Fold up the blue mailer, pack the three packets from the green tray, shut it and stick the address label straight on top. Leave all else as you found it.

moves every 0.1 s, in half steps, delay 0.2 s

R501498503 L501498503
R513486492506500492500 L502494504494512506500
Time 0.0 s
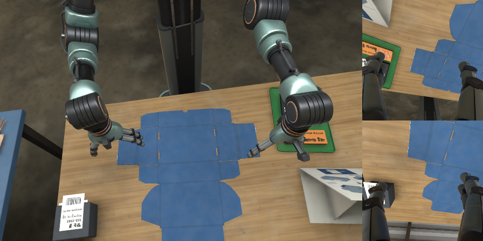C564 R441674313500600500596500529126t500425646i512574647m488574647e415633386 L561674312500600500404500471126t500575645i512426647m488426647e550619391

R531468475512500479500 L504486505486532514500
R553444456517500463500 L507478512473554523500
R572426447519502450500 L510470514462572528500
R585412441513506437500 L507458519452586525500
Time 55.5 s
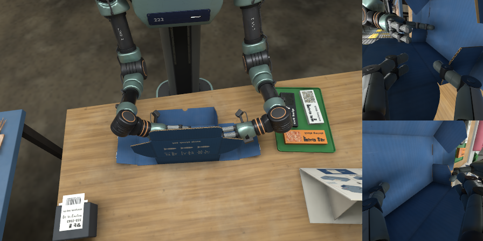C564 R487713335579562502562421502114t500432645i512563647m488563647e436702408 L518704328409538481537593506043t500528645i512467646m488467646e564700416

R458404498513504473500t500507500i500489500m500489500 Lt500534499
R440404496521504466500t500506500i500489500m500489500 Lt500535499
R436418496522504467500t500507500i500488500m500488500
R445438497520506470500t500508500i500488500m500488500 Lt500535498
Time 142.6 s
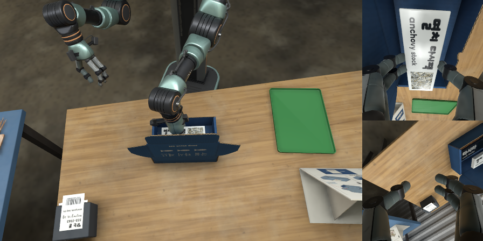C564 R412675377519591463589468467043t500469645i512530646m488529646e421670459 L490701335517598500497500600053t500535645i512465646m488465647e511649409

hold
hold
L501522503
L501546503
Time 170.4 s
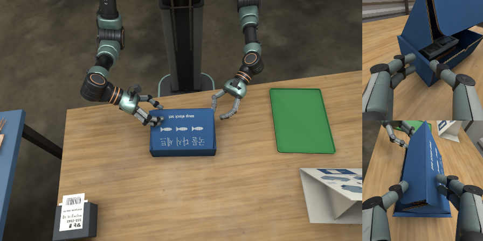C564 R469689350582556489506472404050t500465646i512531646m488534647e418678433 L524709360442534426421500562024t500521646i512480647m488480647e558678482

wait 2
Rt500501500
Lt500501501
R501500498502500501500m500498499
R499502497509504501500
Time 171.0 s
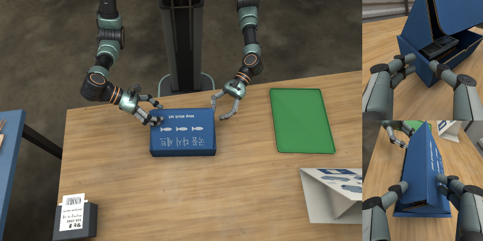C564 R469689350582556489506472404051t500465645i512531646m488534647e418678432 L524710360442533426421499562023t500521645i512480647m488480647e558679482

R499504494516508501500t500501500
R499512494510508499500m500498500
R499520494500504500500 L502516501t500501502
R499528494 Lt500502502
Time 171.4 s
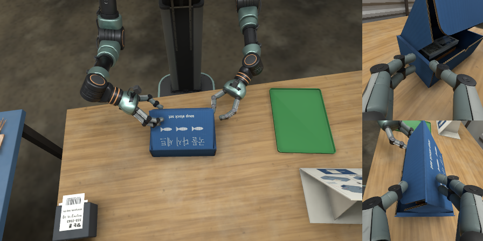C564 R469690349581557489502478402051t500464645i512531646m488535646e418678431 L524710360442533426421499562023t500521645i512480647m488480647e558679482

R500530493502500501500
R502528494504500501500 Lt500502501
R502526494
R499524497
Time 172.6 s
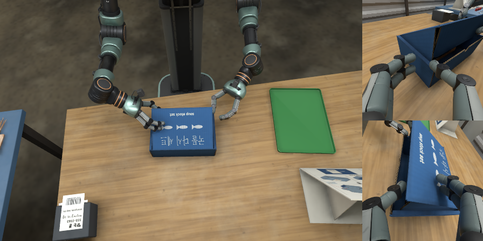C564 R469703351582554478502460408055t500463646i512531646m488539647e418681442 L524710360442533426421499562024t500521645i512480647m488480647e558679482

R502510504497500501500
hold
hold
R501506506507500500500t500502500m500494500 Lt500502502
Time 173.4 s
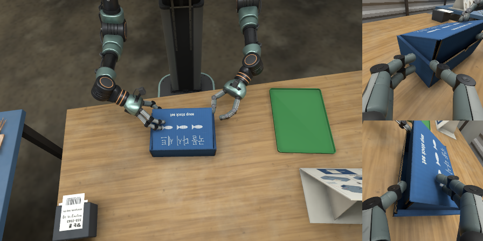C564 R468705353582553478501460408057t500464646i512531646m488545647e418681445 L524709360441534427422499563024t500522646i512480647m488480647e560678481

R502510516535500502500t500493500i500505500m500500501 L557448516t500500499
R502510516533500501500t500491500i500511500m500501500 L558452522t500499499
R500508514531500501500t500495500 L547460519t500498499
R499508512529498500500m500497500 L527476511
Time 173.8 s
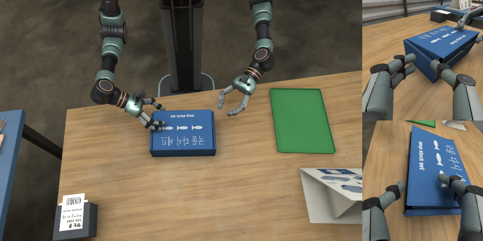C564 R469707356581557490501481402070t500457646i512537646m488551647e418680441 L534701362439535429424500565025t500522646i512480647m488480647e577673483

R500510507526498501500m500494500 L508490503
R499512504519500501500m500493500
R499514504513500502500m500492500
Rm500492501
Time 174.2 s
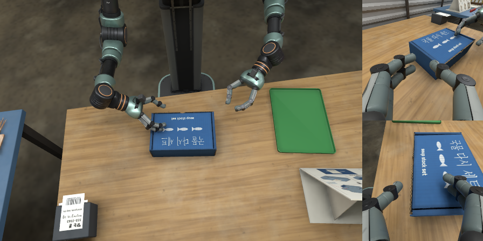C564 R469707357581558499502496400076t500455646i512544646m488553646e419679437 L537698364439534429424500565024t500521646i512480647m488480647e584669484

Rm500490501
Rm500489502
Rm500488502
Rm500488502
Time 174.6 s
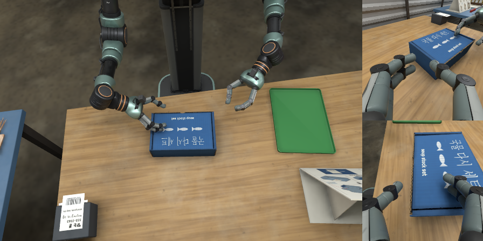C564 R469707357581558499502496400076t500455646i512544646m488553646e419679436 L537698364439534429424500565024t500521646i512480647m488480647e584669483

Rm500487501
Rm500486501
hold
Rm500485501
R499516509m500484501 L498500499
hold
Rm500483501
hold
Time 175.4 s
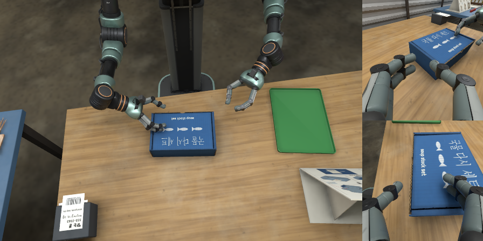C564 R469707356581558499502495400076t500455646i512544646m488552646e419679436 L537698363439534429424500565024t500521646i512480647m488480647e583670483

Rm500482501
R496502509t500508500i500491501m500487501 L514490493497508491500t500508500i500492500m500492500
R493478510t500511500i500488500m500486500 L543474478491524474500t500516500i500484500m500484500
R480454494498498506500t500511500i500488500m500488500 L564458468486534464500t500523500i500477500m500477500
R462436467476494515500t500512500i500488500m500488500 L568454471486532464500t500526499i500474499m500474499
R441434448459488521500t500512500i500488500m500488500 L551462481487522472500
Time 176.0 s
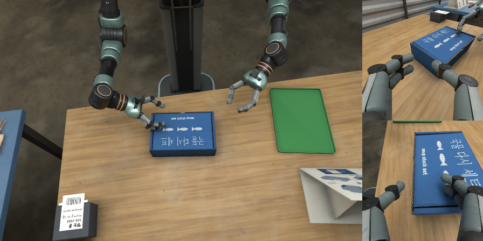C564 R468705357581559500502498400058t500463646i512535647m488540647e418679436 L543695361436539434432511573045t500532646i512470647m488470647e596664476

R429438438452480521500t500512500i500489500m500488500 L524478492493512486500
R429450441459478518500t500506500i500495500m500488500 Lt500504500
R442462454477484513500m500498500 Li500498500m500498500
R464474471492492509500t500506498i500496499m500496499
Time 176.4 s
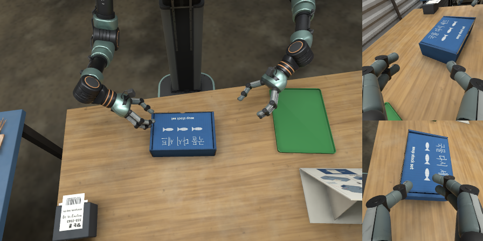C564 R456692346572568490514471405031t500477646i512522647m488528647e409674427 L552689357433545440446526580088t500553645i512448646m488448646e605657470

R486488488t500502500i500499500m500499500
R496496499t500505499i500497499m500495499
Rt500498500i500500501m500497500
Rt500498500 L498498503
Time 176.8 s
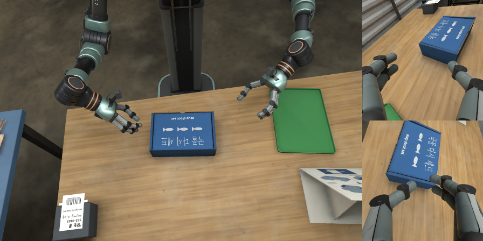C564 R449688340569571489521466408024t500480645i512520646m488523647e406672422 L551689357433545440446526580090t500555645i512447646m488447647e605657470

Ri500501500
hold
R500500500 L498500503
hold
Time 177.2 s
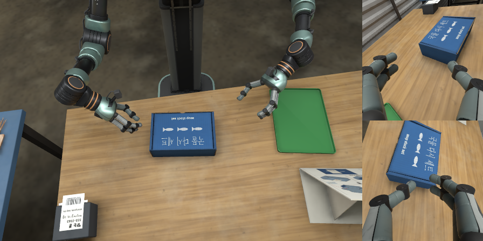C564 R449688341569571489521466408024t500479645i512520646m488521646e406672422 L551689357433545440446526580090t500555645i512447646m488447647e605657470

R499500502
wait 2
B501500499
B509498495
B524493488
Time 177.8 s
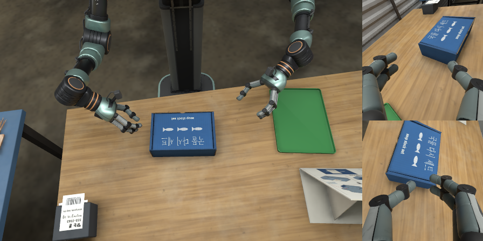C564 R449689340569571489521466408024t500479645i512520646m488521646e406672422 L551689357433545440446526580090t500555645i512447646m488447647e604657470

B537489482
R495506489 B543487479
B539489481
L498500499501500498500 B525493488
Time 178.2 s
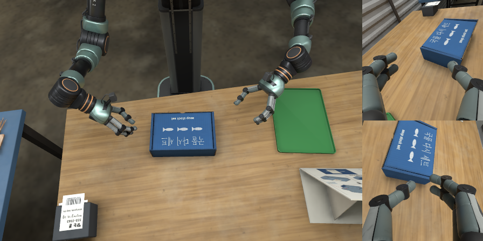C564 R442688332568572486517466408024t500479645i512520646m488521646e401672413 L544689345431544442449526582090t500555645i512447646m488447647e600658452

hold
hold
hold
hold
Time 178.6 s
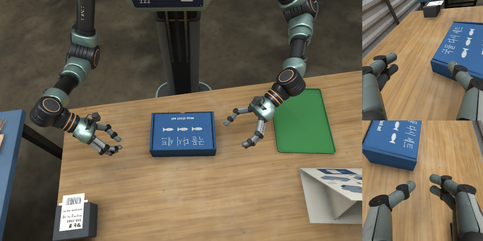C564 R434689323568571485514467407024t500479645i512520646m488521646e397672409 L537690332430546445452526584090t500555645i512447646m488447647e600656443

hold
hold
L498498499
hold
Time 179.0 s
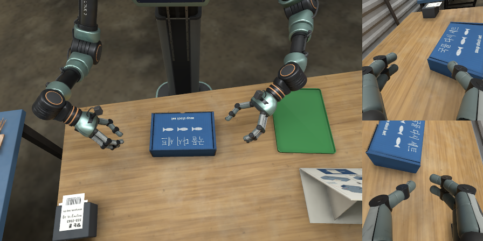C564 R435689324568571485514466407024t500479645i512520646m488521646e398672409 L538689334430545445451526583090t500555645i512447646m488447647e598658443

hold
hold
hold
R498506499e501506498 L498506499e498510499
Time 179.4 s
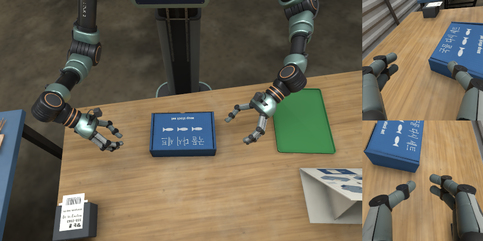C564 R435688324568571484514466407024t500479645i512520646m488521646e398672409 L538689334430545445451526583090t500555645i512447646m488447647e599657443

R499518502e501520498 L499518502e498522499
R501532503e501534498 L501532503e498536499
R501544503e502542501 L501544503e496548499
R499554502e502546501 L499552502e490554501
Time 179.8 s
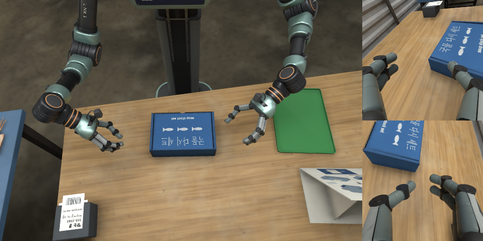C564 R435692324568571485514466407024t500479645i512520646m488521646e398675409 L538692334430545445451526583090t500555645i512447646m488447647e599661443

R499552502e502546501 L499552502e492554502
R499546502e501544498 L499546502e496548499
R499538502e501542498 L501538503e500542500
R501538503e501542498 L499538504e501542498
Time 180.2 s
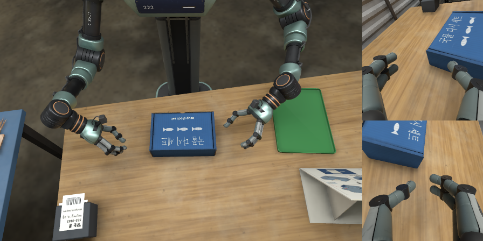C564 R435702324568571485514466407024t500479645i512520646m488521646e398685409 L538703334430545445451526583090t500555645i512447646m488447647e597671444

R501540503e501544498 L498540503e498544499
R499540502e501544498 L499540502e498546499
R499540502e499542497 L500540500e499544497
R499540502e499544497 L499538502e501544498
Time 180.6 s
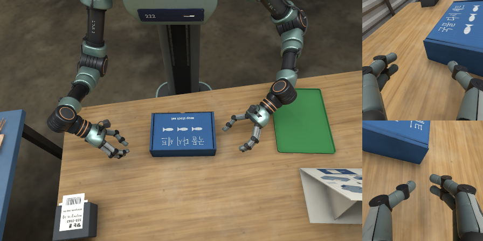C564 R435711324568571485514466407024t500479645i512520646m488521646e398694409 L538712334430545445451526583090t500555645i512447646m488447647e598680444

R499530502e499542494 L499530502e508538496
R499514502e499524494 L501514503e507520497
L501504503
hold
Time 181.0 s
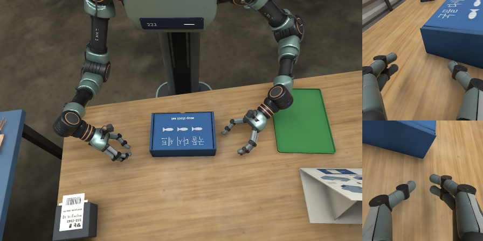C564 R435718324568571485514466407024t500479645i512520646m488521646e398702409 L538719334430545445451526583090t500555645i512447646m488447647e599687443

hold
hold
R473490487484498502500
R443480467469496503500
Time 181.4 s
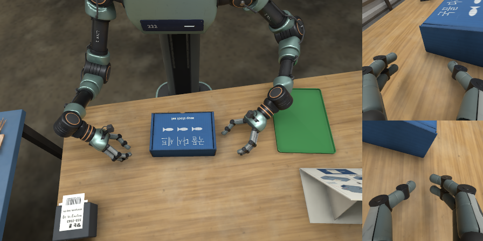C564 R435718324568571485514466407024t500479645i512520646m488521646e398701409 L538719334430545445451526583090t500555645i512447646m488447647e599687443

R412470448455492506500
R395462434446490509500
R383454427440490510500
R384450425438492509500
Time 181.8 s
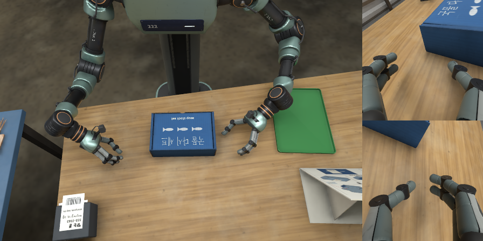C564 R422714316567568471519446418024t500479645i512520646m488521646e386696409 L538719334430545445451526583090t500555645i512447646m488447647e599687443

R386450429438496507500
R394454436438500507500
R410460452445506507500
R435472468459510504500
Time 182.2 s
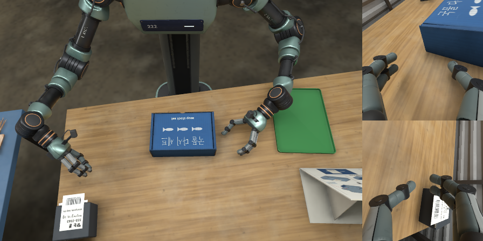C564 R398704300565554447527418449024t500479645i512520646m488521646e374687407 L538719334430545445451526583090t500555645i512447646m488447647e599687443

R465484484476508501500
R489494495490504501500
hold
hold
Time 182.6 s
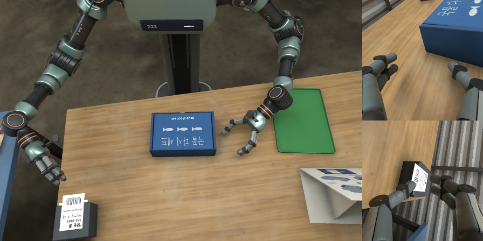C564 R387699293562540432527409470024t500479645i512520646m488521646e371685409 L538719334430545445451526583090t500555645i512447646m488447647e599687443

R501498503
hold
hold
R502496504
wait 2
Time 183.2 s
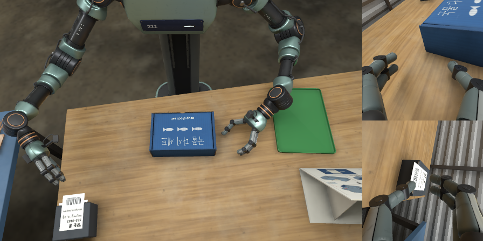C564 R387699293561541432527409470024t500479645i512520646m488521646e371685409 L538719334430545445451526583090t500555645i512447646m488447647e599687443

hold
R508522498486498488500
R516548494472498474500
R520566492465500467500
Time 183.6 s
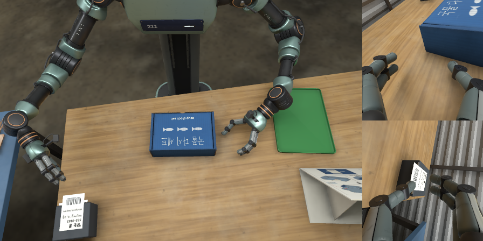C564 R387700293563537431525407473024t500479645i512520646m488521646e372686410 L538719334430545445451526583090t500555645i512447646m488447647e599687443

R519564486465502467500
R518548476472502477500
R516522470483502486500
R513508466
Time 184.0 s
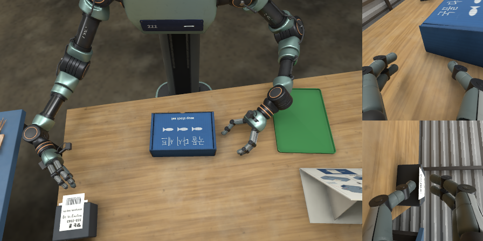C564 R391712290567506426504400495024t500479645i512520646m488521646e381691405 L538719334430545445451526583090t500555645i512447646m488447647e599687443

R511502469497500498500
R508498469
R508500474498500499500
R504498483
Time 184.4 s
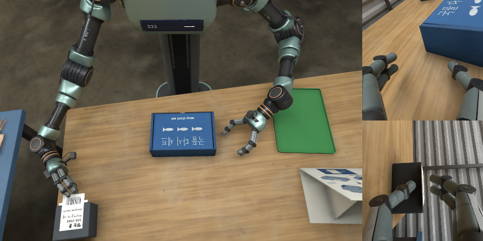C564 R394713283567501426500400499024t500479645i512520646m488521646e386686394 L538719334430545445451526583090t500555645i512447646m488447647e599687443

R503498495
hold
hold
Rt500503500i500497500m500496500
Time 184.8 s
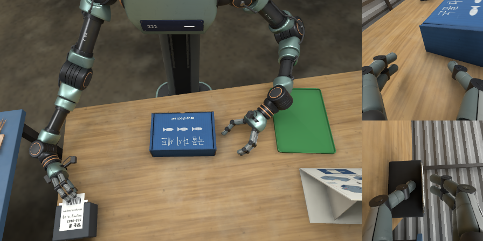C564 R394713280567500426500400500024t500479645i512520646m488521646e387684390 L538719334430545445451526583090t500555645i512447646m488447647e599687443

Rt500504500i500496500
Rt500504500m500495500
Rt500504500i500496500m500495500
Rt500504500i500496500m500495500
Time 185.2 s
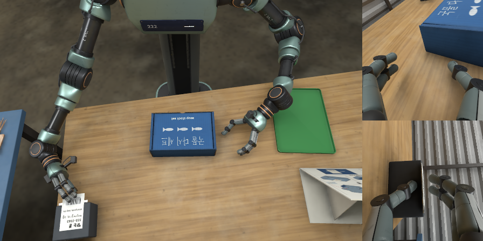C564 R394713280567500426500400500018t500482645i512517646m488517646e387684390 L538719334430545445451526583090t500555645i512447646m488447647e599687443

Rt500504500i500496500m500495500
Rt500504500i500496500m500495500
Rt500504500i500496500m500495500
Rt500504500i500496500m500495500
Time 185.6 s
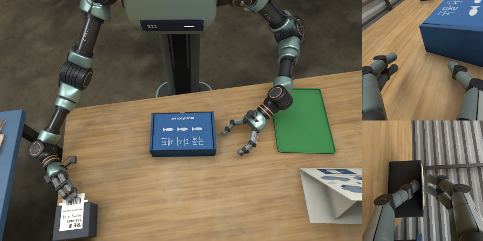C564 R394713280567500426500400500008t500487645i512513646m488511647e387684390 L538719334430545445451526583090t500555645i512447646m488447647e599687443

Rt500504500i500496500m500495500
Rt500504500i500496500m500496500
Rt500504500i500496500m500500499
Rt500499500i500501500m500498499
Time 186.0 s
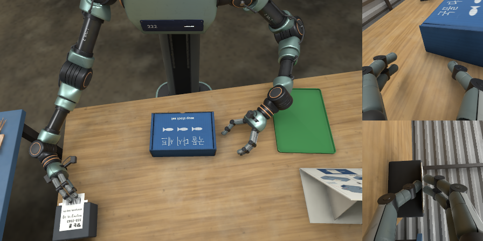C564 R394713280567500426500400500000t500491645i512508646m488507647e387684390 L538719334430545445451526583090t500555645i512447646m488447647e599687443

Rt500503498i500498499m500495498
Rt500506497i500496498m500492498
Rt500508496i500494497m500492497
Ri500495498
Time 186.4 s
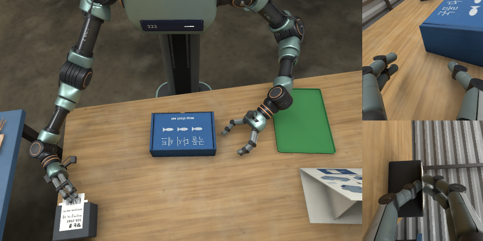C564 R394713280567500426500400500000t500492645i512507646m488507647e387684390 L538719334430545445451526583090t500555645i512447646m488447647e599687443

hold
hold
R497496512
R496494524t500507497
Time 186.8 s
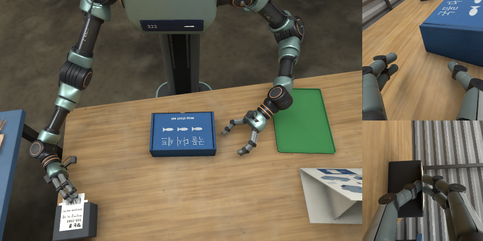C564 R394713280567500426500400500000t500493645i512507646m488506647e387684390 L538719334430545445451526583090t500555645i512447646m488447647e599687443

R494494537
R492488548
R493484553
R494482552
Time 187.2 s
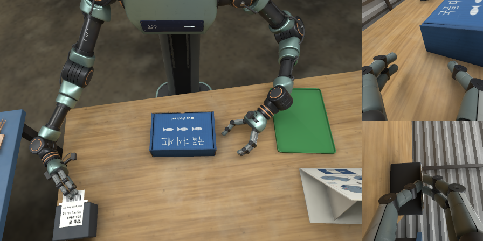C564 R393712286567501426500400500000t500493645i512507646m488506647e384690400 L538719334430545445451526583090t500555645i512447646m488447647e599687443

R494478559
R493468565
R490456575
R489446577
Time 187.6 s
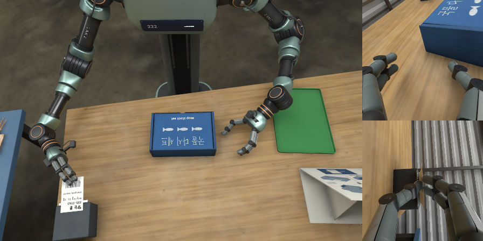C564 R392708298567501426500400499000t500493645i512507646m488506647e377694416 L538719334430545445451526583090t500555645i512447646m488447647e599687443

R492446574
R494456559
R498474535
hold
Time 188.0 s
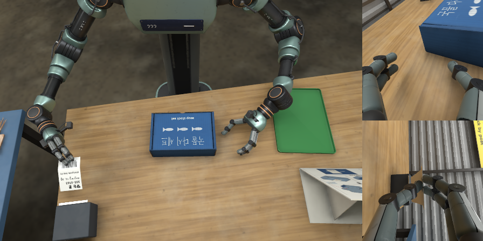C564 R390698312567501426500400499000t500493645i512507646m488506647e365688433 L538719334430545445451526583090t500555645i512447646m488447647e599687443

hold
hold
hold
B496505498
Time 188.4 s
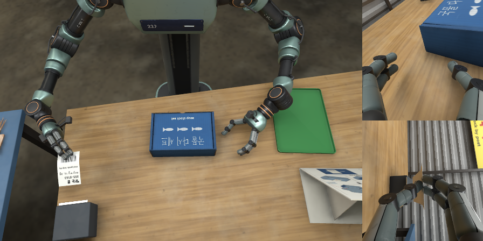C564 R390697313567500426500400500000t500493645i512507646m488506647e364687435 L538719334430545445451526583090t500555645i512447646m488447647e599687443

B490514495
B482525491
B475534488
B469542485
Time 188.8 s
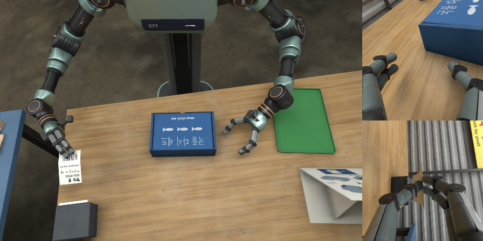C564 R392697317566500425500400500000t500493645i512507646m488506647e369687440 L540719336429546446453526584090t500555645i512447646m488447647e604687445

B465549482
B461554480
B460555480
B460555480
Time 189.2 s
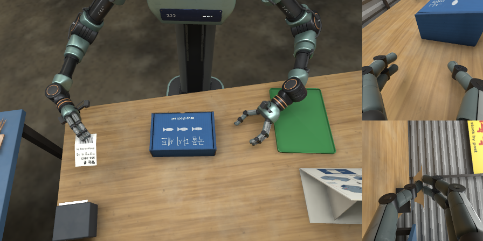C564 R406697336562500422500400500000t500493645i512507646m488506647e388687458 L555719347427545449457526586090t500555645i512447646m488447647e623687452

B462554480
B464550482
B469543485
B475534488
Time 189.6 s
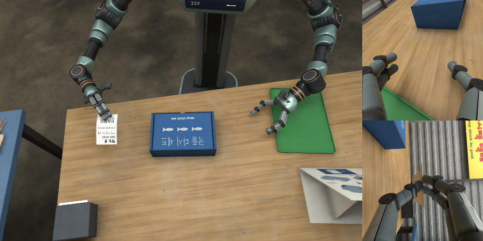C564 R423696355558500418500400500000t500493645i512507646m488506647e411687478 L572719358424545453461526588090t500555645i512447646m488447647e645687459

B481526490
B488516494
hold
hold
